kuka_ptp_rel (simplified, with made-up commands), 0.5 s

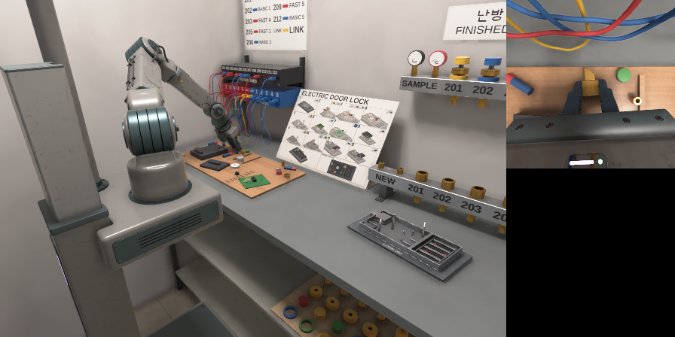R joints -70 61 -42 96 61 17 -9, 577 361 27, 48 4 -88, 9 -100 0, 24. Torso joints 543. Base. Camera -220 -750 511, 57 72 -40, 77 -64 -5

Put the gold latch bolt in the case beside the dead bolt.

PTP_REL {A1 -0.93, A2 -10.98, A3 1.45, A4 10.29, A5 -2.05, A6 -3.25, A7 -6.35}
GRIP(18.2)
